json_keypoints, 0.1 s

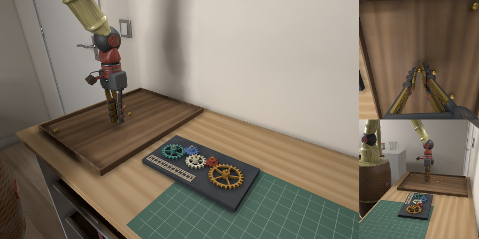R 550 89 888, 0 0 -100, -29 96 0, 14. Camera 316 -639 1277, 51 72 -48, 82 -57 0
{"arm": {"points": [550.9, 89.5, 1008.2, 555.3, 73.3, 888.2, 545.7, 105.4, 888.2]}}

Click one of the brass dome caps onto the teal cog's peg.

{"arm": {"points": [554.2, 76.0, 1029.3, 556.4, 66.1, 909.3, 550.6, 85.6, 909.3]}}
